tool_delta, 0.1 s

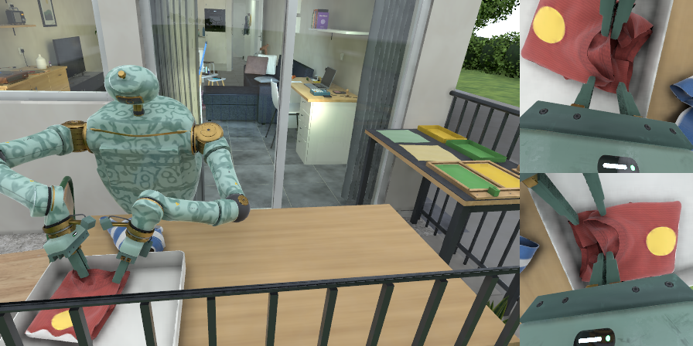R -438 613 644, 31 94 -12, 6 -15 -99, 3. L -353 633 663, -41 88 -22, -12 19 98, 40. Base. Camera 1461, 2 43 90, 100 -4 0

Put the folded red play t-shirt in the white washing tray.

R500500500500500500497 L501498501501500499493 B500500500
